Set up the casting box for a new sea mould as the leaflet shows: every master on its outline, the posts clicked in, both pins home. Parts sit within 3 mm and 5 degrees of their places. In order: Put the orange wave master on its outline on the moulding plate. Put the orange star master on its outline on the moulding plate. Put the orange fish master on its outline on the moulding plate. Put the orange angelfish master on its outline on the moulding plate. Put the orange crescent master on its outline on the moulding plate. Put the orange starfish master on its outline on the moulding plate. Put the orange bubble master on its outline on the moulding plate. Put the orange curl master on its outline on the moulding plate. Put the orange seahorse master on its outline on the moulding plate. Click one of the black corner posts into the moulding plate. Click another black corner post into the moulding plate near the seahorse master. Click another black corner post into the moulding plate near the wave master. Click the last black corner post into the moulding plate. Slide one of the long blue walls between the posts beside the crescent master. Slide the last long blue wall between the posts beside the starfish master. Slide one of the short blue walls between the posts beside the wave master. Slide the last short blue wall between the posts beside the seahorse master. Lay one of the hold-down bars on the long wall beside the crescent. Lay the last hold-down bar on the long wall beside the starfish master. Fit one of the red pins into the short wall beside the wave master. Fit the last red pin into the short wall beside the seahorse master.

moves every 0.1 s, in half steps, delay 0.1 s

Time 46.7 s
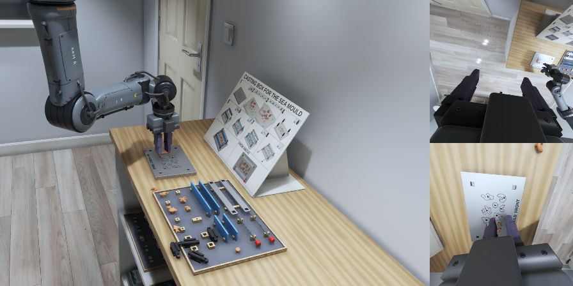C526 R470652534500600500419501441023e422591462 L449530645500600500540500408094e375456644

R523500387500490500500
R523502385500488500500
R524502383500490500500
R525500385500490500500
R525502387498490500500
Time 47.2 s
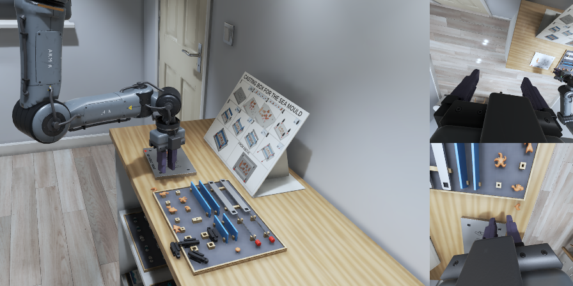C526 R477652502500600501425500434023e406590451 L449530645500600500540500408094e375456644

R525502389498490498500
R522500397500490498500
R517502410500492500500
R514506438
R510508463498498500500
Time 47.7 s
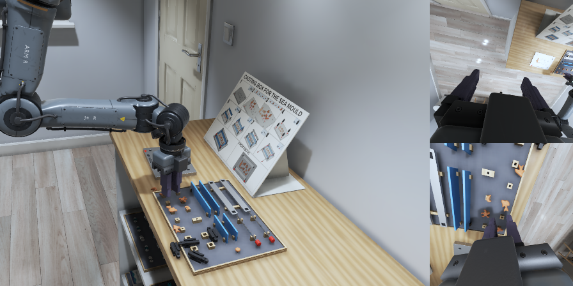C526 R482652474500600500431500427023e397588457 L449530645500600500540500408094e375456644

R506510483
R504510496
R500510502
R500506502
R500502500
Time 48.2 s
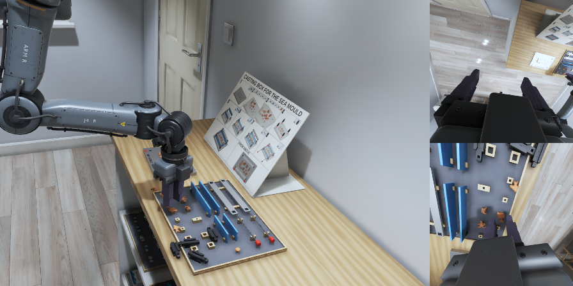C526 R483655471500600500432500427023e397588459 L449530645500600500540500408094e375456644

hold
hold
hold
R502510500500498500504
R502522500
R500522500
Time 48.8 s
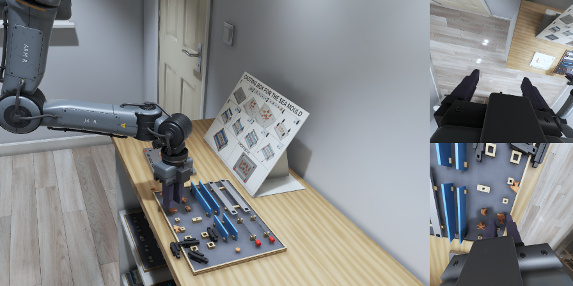C526 R484658471500600500432500426023e397589461 L449530645500600500540500408094e375456644

R500518500
R500516500500500498500
R500512500
hold
hold
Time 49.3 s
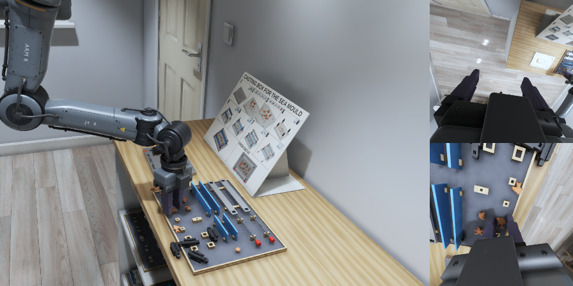C526 R483661471500600500432500426027e397588464 L449530645500600500540500408094e375456644

hold
R500500500500500500497
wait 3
R500500500500500500497
hold
R500500500500500500497
